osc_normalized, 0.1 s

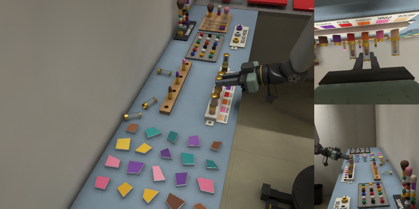R 587 153 87, 94 0 -33, 0 100 0, 20. Base. Camera 500 1000 689, 26 -72 -64, -95 -32 -3

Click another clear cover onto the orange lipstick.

[0.001, 0.000, -0.014, 0.000, 0.000, 0.000, 1.00, 0.000, 0.000, 0.000]
